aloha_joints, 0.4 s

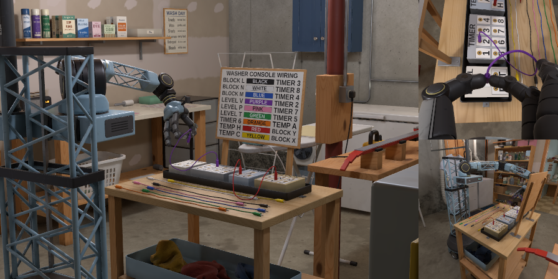R joints -53 85 -73 75 -139 -74 -1, 790 89 173, -15 -59 -79, -98 17 5, 3, tips 0 -16 159, 30 96 176, 0 11 161, -30 96 175. Torso joints 679. Base. Camera -1437 -1426 607, 83 53 -16, 53 -85 -1
[-0.917, 1.480, -1.277, 1.309, -2.423, -1.298, -0.016, 0.02, 0.000, -0.016, 0.159, 0.030, 0.096, 0.176, 0.000, 0.011, 0.161, -0.030, 0.096, 0.175, 0.679, 0.000, 0.000, 0.000]

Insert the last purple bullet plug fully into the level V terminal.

[-0.891, 1.656, -1.324, 1.132, -2.522, -1.354, 0.096, 0.00, 0.000, 0.007, 0.142, 0.030, 0.094, 0.177, 0.000, -0.024, 0.132, -0.030, 0.094, 0.176, 0.679, 0.000, 0.000, 0.000]
